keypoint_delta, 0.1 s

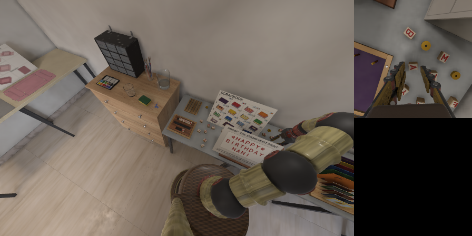R 766 905 302, 0 100 0, 3 0 100, 38. Base. Camera 961, 0 86 51, 100 0 0

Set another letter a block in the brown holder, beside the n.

R500504501500500500500500500 B500500500
